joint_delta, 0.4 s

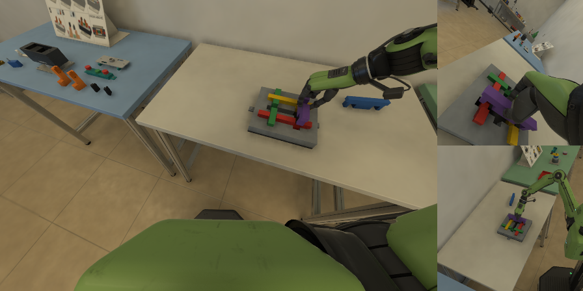R joints -27 133 104 37 81, 490 -285 945, 13 0 -99, 35 94 5, 6, tips 15 31 124, 16 61 126, 7 44 65, -10 37 58. Torso joints 553. Base. Camera 118 1 1293, 51 1 -86, 2 -100 0

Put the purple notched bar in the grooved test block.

R490494512475485494t504531486i505468485m500500500r500500500 B500500500
